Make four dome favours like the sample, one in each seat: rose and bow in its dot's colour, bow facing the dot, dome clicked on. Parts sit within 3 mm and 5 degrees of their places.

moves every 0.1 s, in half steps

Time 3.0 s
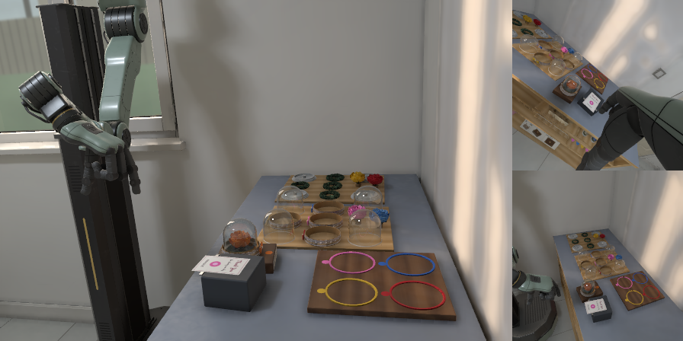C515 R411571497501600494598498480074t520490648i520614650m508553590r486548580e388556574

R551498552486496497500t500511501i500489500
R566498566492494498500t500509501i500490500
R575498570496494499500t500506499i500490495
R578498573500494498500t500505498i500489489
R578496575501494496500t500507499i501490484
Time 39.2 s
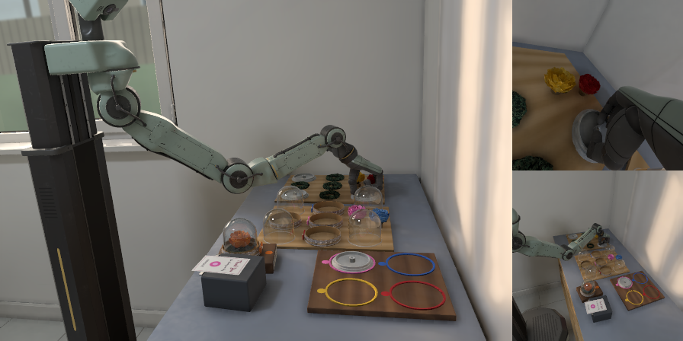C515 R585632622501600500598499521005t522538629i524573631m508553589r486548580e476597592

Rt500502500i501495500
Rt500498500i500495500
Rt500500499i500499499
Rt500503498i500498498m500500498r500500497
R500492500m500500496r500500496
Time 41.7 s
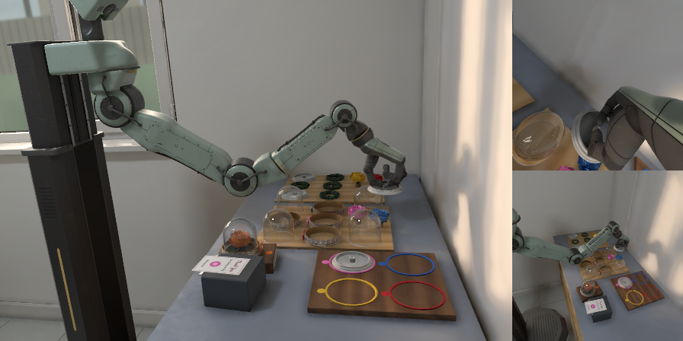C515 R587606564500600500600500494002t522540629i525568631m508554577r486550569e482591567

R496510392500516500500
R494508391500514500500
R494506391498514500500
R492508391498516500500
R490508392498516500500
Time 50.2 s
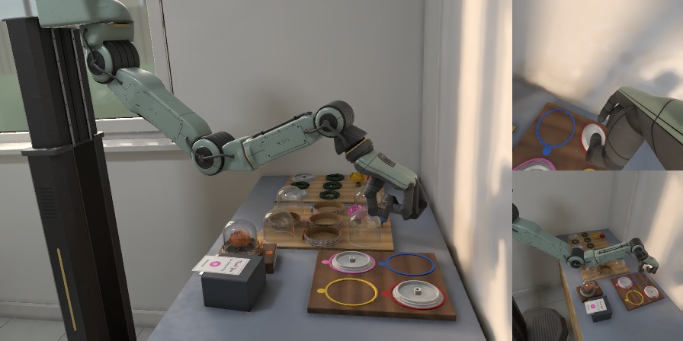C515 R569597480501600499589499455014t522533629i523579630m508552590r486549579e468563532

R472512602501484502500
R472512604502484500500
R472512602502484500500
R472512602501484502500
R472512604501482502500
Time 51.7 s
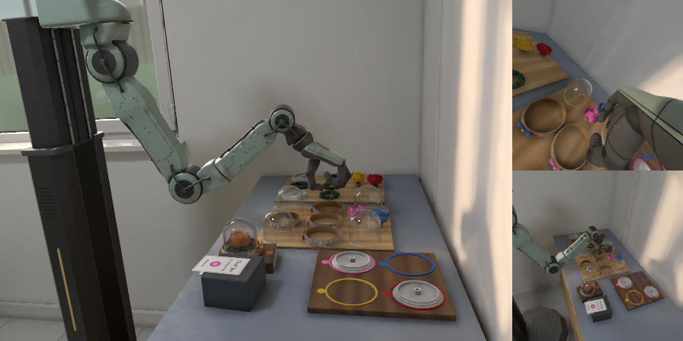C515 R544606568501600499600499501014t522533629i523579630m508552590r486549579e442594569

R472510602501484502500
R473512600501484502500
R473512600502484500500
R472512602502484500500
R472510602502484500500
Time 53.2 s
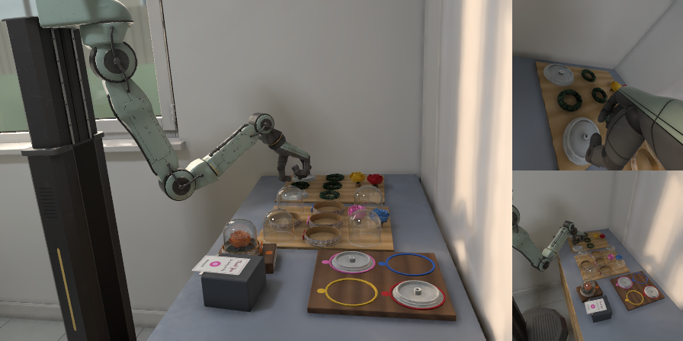C515 R525620638499600499593501538014t522533629i523579630m508552590r486549579e429598588

hold
hold
hold
hold
R498512500
R498526500
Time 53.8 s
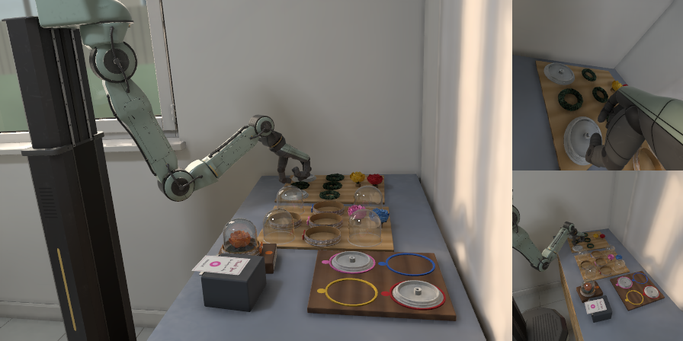C515 R525622638500600500593500538014t522533629i523579630m508552590r486549579e428598588

R498540500
R500546500
R500542500
R500528500
R500514500
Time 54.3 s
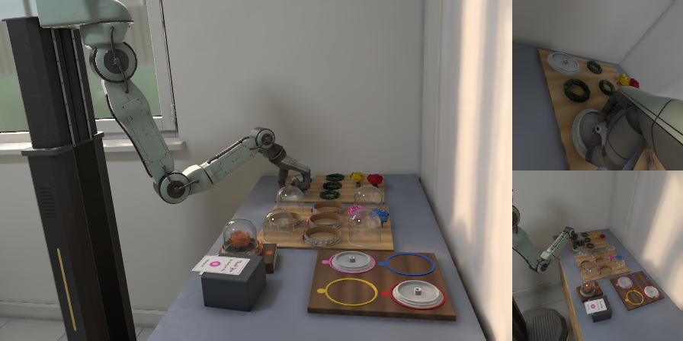C515 R525632638500600500593500538014t522533629i523579630m508552590r486549579e425599586

hold
hold
Rt500503500i500497500
Rt500504500i500496500
Rt500504500i500496501
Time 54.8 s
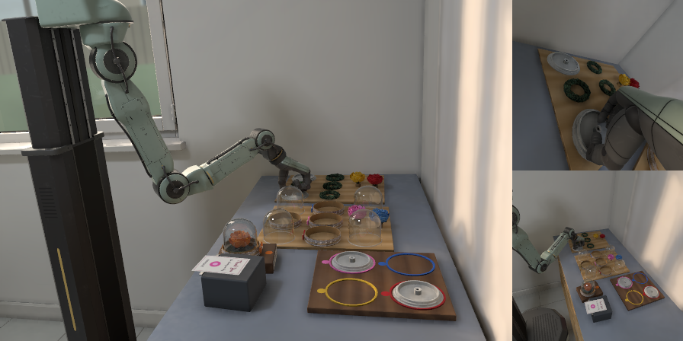C515 R525632638500600500593500538009t522536629i523577630m508552590r486549579e425599586

Rt500503500i500496501
Ri500495500
Rt500502500i501495500
Rt500502500i501495500
Rt500499500i501495500
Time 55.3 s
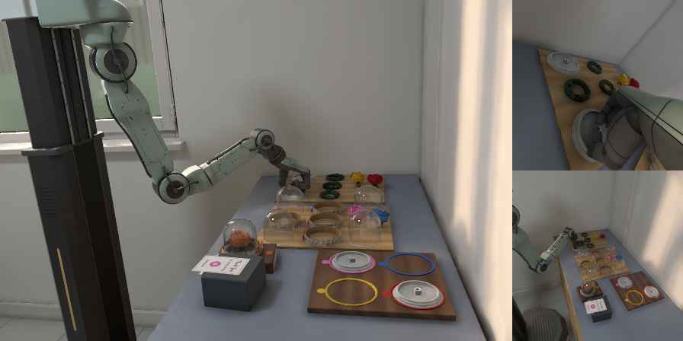C515 R525632638500600500593500538003t522539629i524570631m508552590r486549579e424600586

Ri500499500
Rt500501498i500498498m500500498r500500499
Rt501504498m500499496r500500496
Rt501505499i501497499
R500492500m500500496r500500496
R500478500i500497499m500500496r500500497
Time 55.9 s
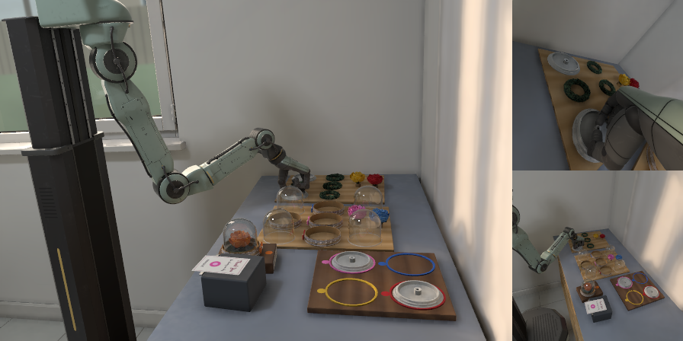C515 R525631638500600500593500538002t523540628i525569631m508552585r486549575e425599586

R500462500i500496499m500500496r500500497
R500450500t500502499i500497499m500500496r500501497
R500444500m500501498
R500442500r500501500
R500442498m500500501
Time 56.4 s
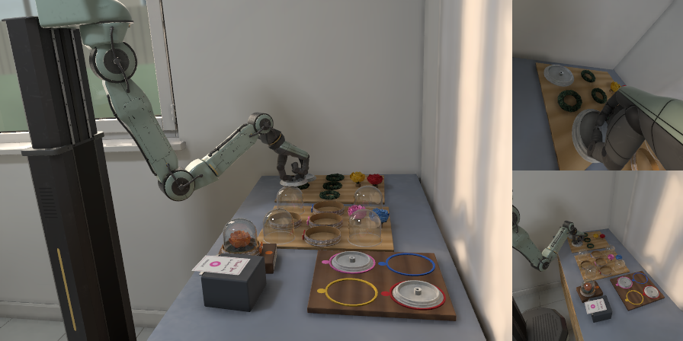C515 R525617638500600500593500538002t522539629i524569631m508553581r486550572e428598588

R501444496
R502446490
R502448482
R503456470500502500500
R504468458500504500500
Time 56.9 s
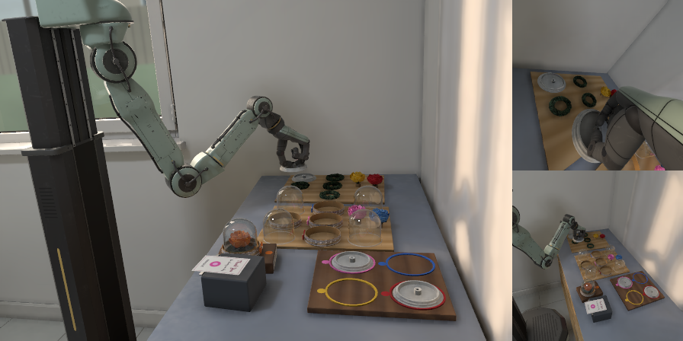C515 R525603632500600500593500537002t522539629i524569631m508552581r486550572e434596589

R506482442500510500500
R508496419500516502500
R510506403500520502500
R510510395500520500500
R510512393498518500500
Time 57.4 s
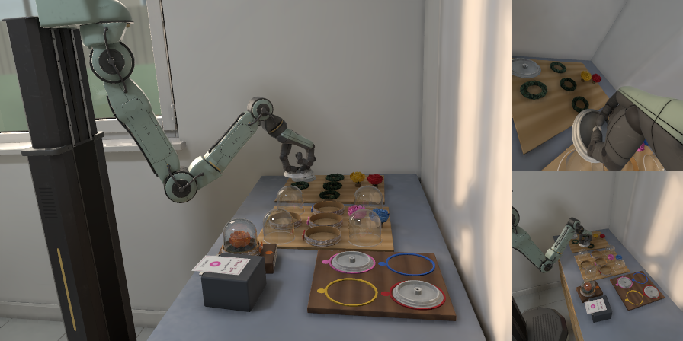C515 R528604608500600501598500521002t522539629i524569631m508552581r486550572e432597582

R510512395498516500500
R510512395498516500500
R510512393498518500500
R510512393498518500500t500503499
R510512395498516500500t500504499i501496498m500501499r500500499
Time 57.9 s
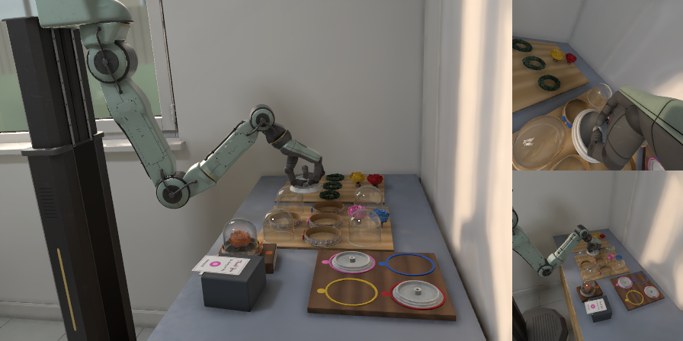C515 R531607578500600501600500505002t522540629i524569631m508552581r486550572e430599574

R510512395498516501500m500501498r500500498
R510512395498518501500m500501498r500501498
R510512395500518500500t501504498m500500498r500501498
R510512393499518498500
R510512393498518500500
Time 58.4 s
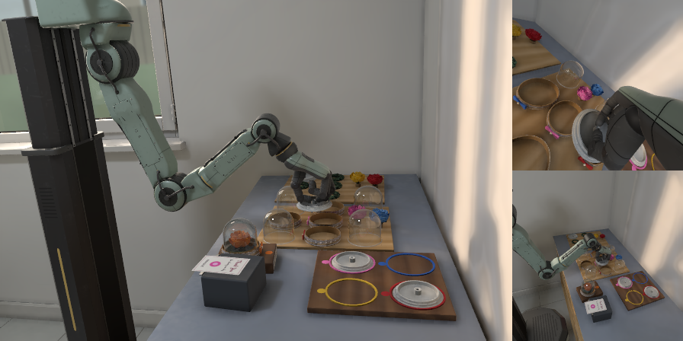C515 R533610549500600501599500489002t522540629i525568631m508553579r486551569e431598566

R512512396498516500500
R512512396498516500500
R510510395498518500500
R510510395498518500500
R510510393498518500500
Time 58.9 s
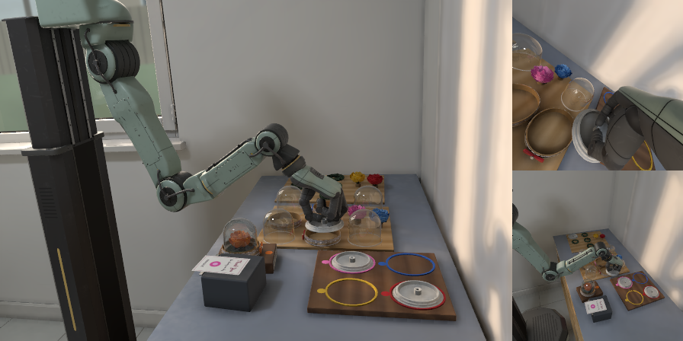C515 R536614519500600501596501473002t522540629i525568631m508553578r486551569e436595556

R510512393498518500500
R512512394498518500500
R510512395498516500500
R510512395498516500500
R512510394498518500500
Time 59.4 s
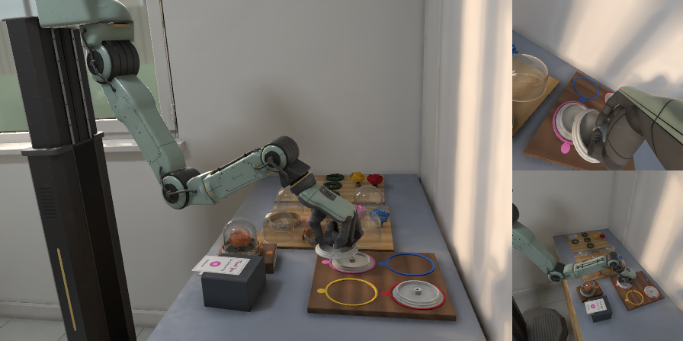C515 R539617489499600501591501458002t522540629i525568631m508553578r486551569e442589544

R512510396498518500500
R510510402498518500500
R509510414497516497500
R507514438497512497500
R504524466
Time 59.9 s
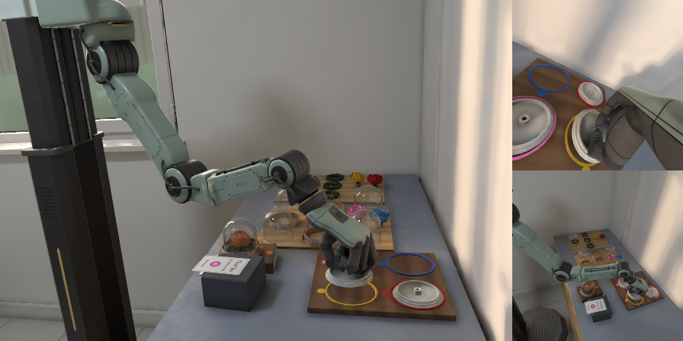C515 R541621466500600501584501446002t522540629i525568631m508553578r486551569e448581533

R503522488
R502510499
hold
hold
hold
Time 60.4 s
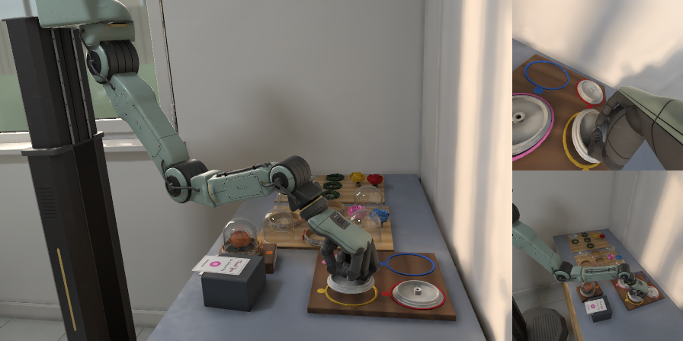C515 R541623466500600500584500446002t522540629i525568631m508553578r486551569e448581532

R502510500
R501520502
R501522502
R500522500
R500520500
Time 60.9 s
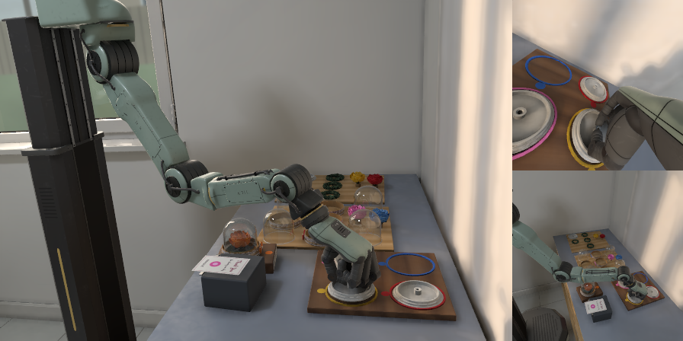C515 R541629466500600500584500446002t522540629i525568631m508553578r486551569e448581533

R500516500
hold
hold
R500500500
hold
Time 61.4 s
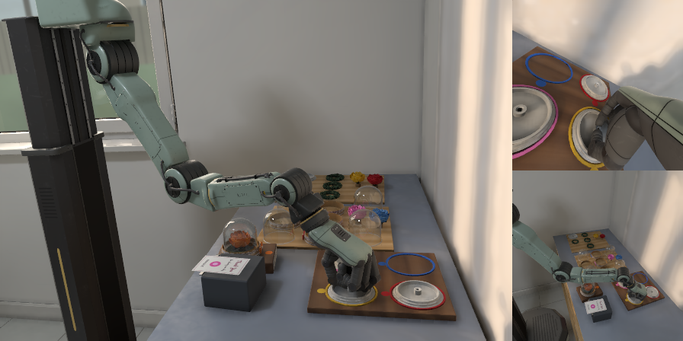C515 R541630466500600500584500446002t522540628i525568631m508553578r486551569e447582533

Rt500503499
Rt500501500i500499500
Rt500499500i500501500
hold
Rt500499500i500501500
Rt500499500i500501500
Rt500497500i499503500
Rt501493500i499509499m500499503r500499503
Rt500493501i498512499m500499507r500499506
Rt500497500i499511499m500500507r500499507
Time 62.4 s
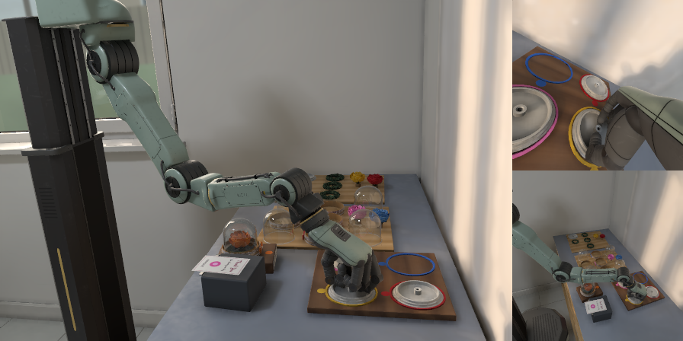C515 R541630466500600500584500446013t522533629i523578630m508552582r487550572e447582533

R500498500i500503500m500500507r500499506
R500486500m500500505r500499505
R500468502t500503499i500496500m500500502r500499501
R499450510t500504499i500496499m500500496r500500496
R501438521t500499500i499500500m500500501r500500501
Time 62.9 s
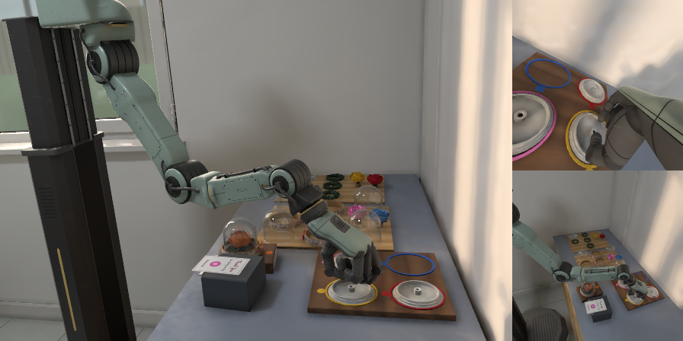C515 R541624467500600500584499446012t522535628i523579630m508552587r487549577e447581533

R501442537t500501500i500499500m500500501r500500501
R499456553501498502500t500498501i500501501m500500503r500500503
R497474567501488502500
R499488578500480500500
R500496591500480500500
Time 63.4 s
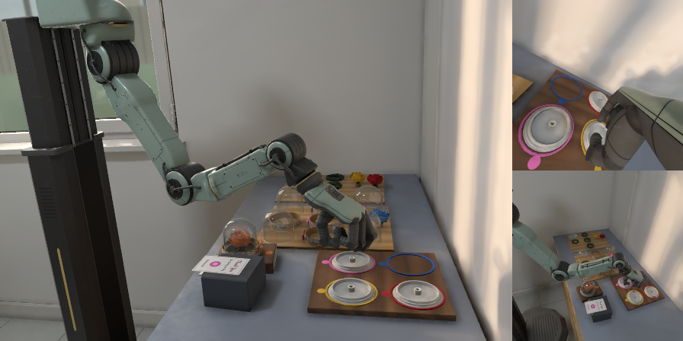C515 R541613482500600499588499452014t522533629i523580630m508552589r487549579e446585540

R499500603502482500500
R498502607502482500500
R498502607501482502500
R498502607501482502500
R500500605502482500500
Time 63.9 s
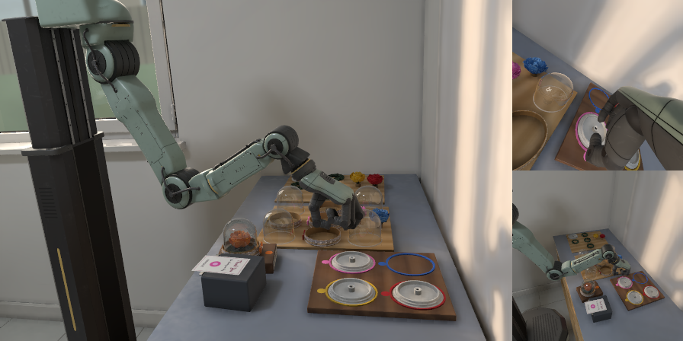C515 R541613511500600499595500468014t522533629i523580631m508552589r487549579e441592552

R500500607502484500500
R498500607502484500500
R498502607502482500500
R498502605502482500500
R500500605502484500500
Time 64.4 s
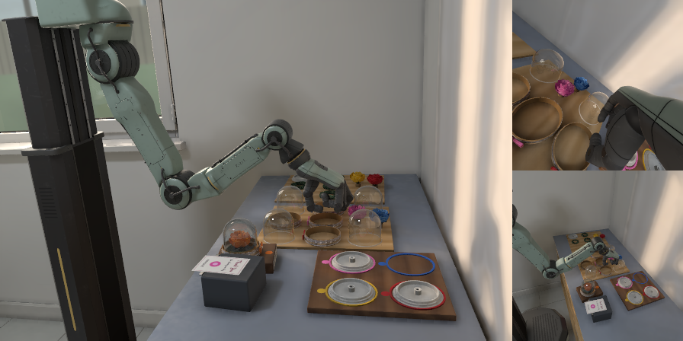C515 R540613541500600499599500484014t522533629i523580631m508552589r487549579e436596562

R500500607502484500500
R498500605502482500500
R498500605502482500500
R498500605502484500500
R498500605500484500500
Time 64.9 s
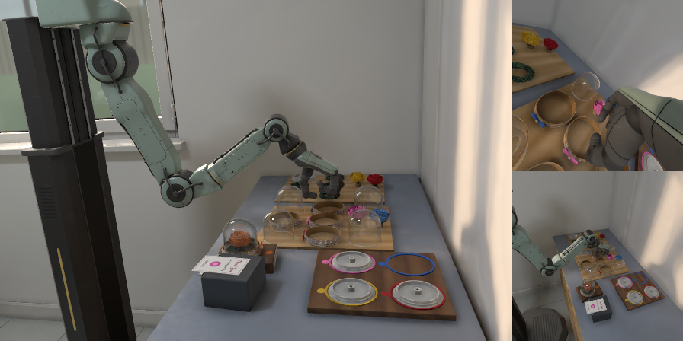C515 R540613570500600500600500500014t522533629i523580631m508552589r487549579e435597571

R498500605500484500500
R500498607502484500500
R500498607502482500500
R498500605502482500500
R498502605502484499500
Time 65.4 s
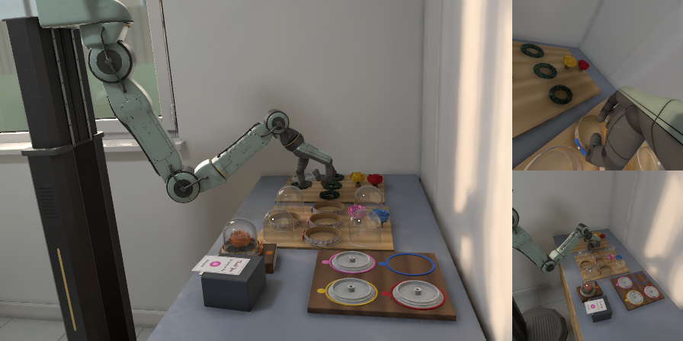C515 R540613597500600499599501514014t522533629i523580631m508552589r487549579e436596579

R498500605502484499500
R498498605502482500500
R498498605502482500500
R498500605500484500500
R498500605500484500500
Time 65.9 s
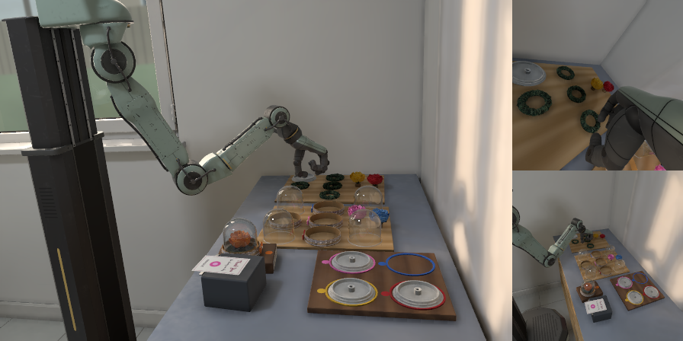C515 R539613629500600499595501531014t522533629i523580631m508552589r487549579e440593589

R498500607502482499500
R498498607502482499500
R498498605502484500500
R498500605502484500500
R500500605502484499500
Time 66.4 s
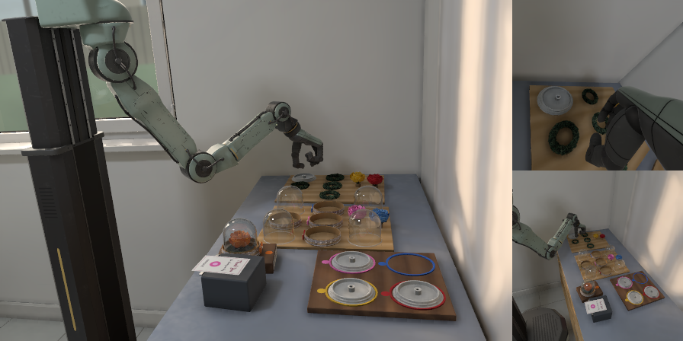C515 R539613659499600499589501546014t522533629i523580631m508552589r487549579e446588601

R500498605502482499500
R499498601502482499500
R499502593502482499500
R498514574500488500500
R499528551500494500500
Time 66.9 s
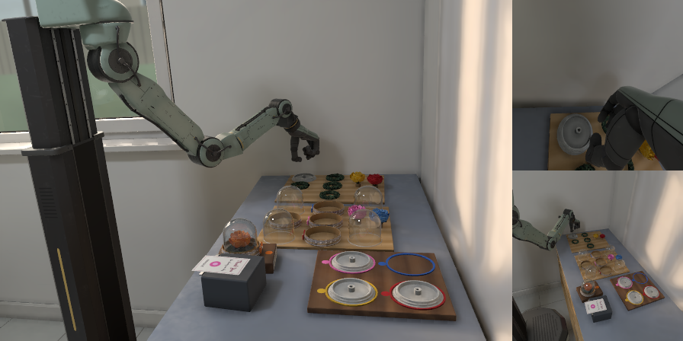C515 R539614686499600499580501559014t522533629i523580631m508552589r487549579e451579614

R501536527502498499500
R502534509
R500520498
hold
R500500498
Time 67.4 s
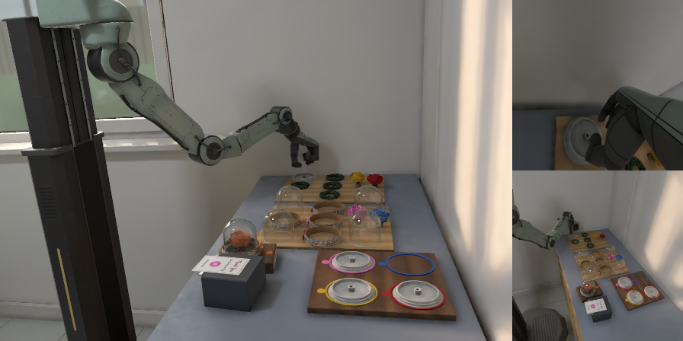C515 R539621689500600500580500560014t522533629i523580631m508552589r487549579e451579615

hold
R500502500
R500512498
R500526498
R500540500
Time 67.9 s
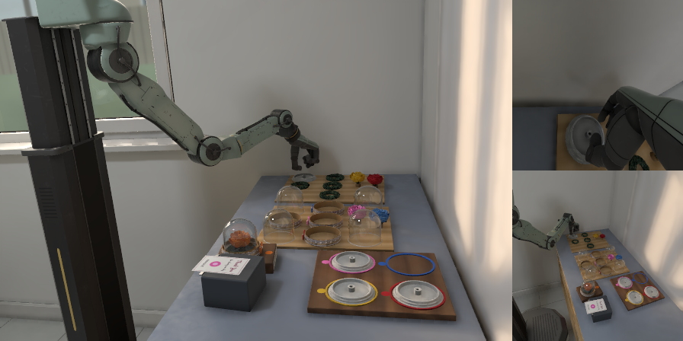C515 R539625689500600500580500560014t522533629i523580631m508552589r487549579e451579615

R500546500
R498540500
R500526500
R500514500
hold
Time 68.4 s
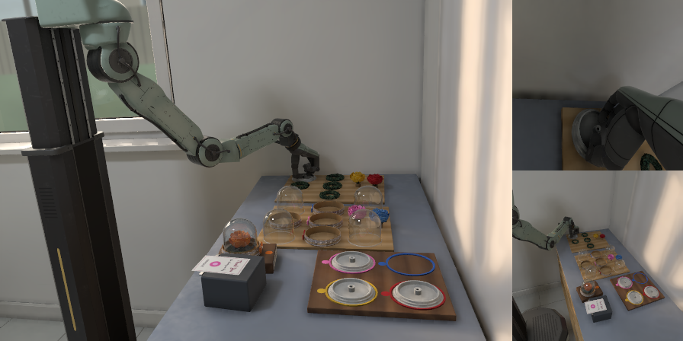C515 R539632689500600500580500560014t522533629i523579630m508552589r487549579e450580614

hold
Rt500502500i500499500
Rt500505500i500495500
hold
Ri500496501
Ri500496501
Rt500496500i501495500
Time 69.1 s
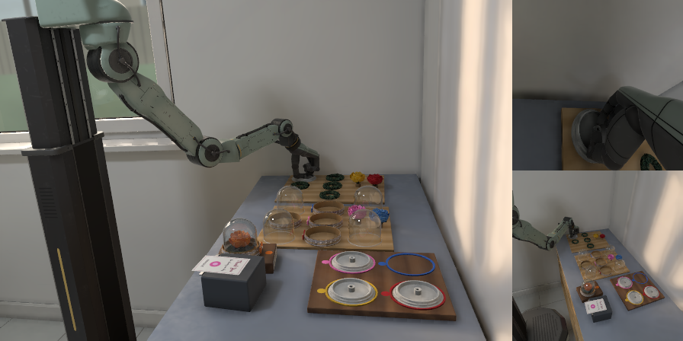C515 R539632689501600501580499560007t522537629i524574631m508552589r487549579e450580614

Ri501494500
Ri501494500
Rt500499500i500495500
Rt500501500i500500499
Rt500503499i500499499m500500499r500500499
Rt501504498i501498498m500499496r500500496
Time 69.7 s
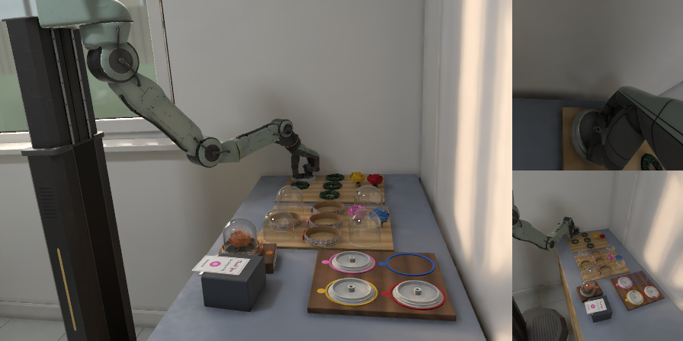C515 R539633689500600500580500560006t522535629i525568630m508552589r487549579e450580614

hold
Rt500503499i500497499m500500496r500500496
R498498500m500500496r500500497
R500486500m500500496r500500497
R502470500t500503500i501495499m500500496r500501497
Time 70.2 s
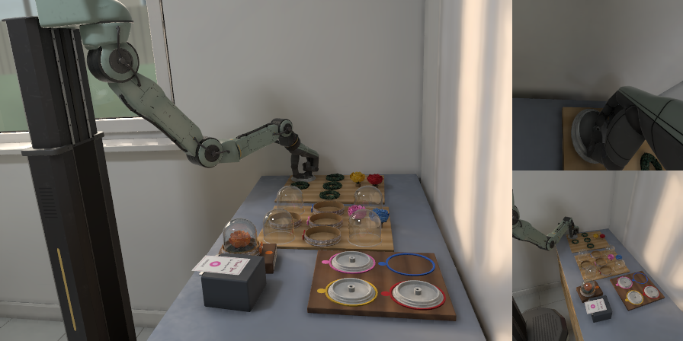C515 R538632689500600500580500560002t523538628i525567630m508551582r487549573e450580614

R502454500m500500497r500501497
R500446498t500503499i501495498m500501497
R502442492r500501498
R504444484m500502499
R504452474t500503499m500501500r500501500
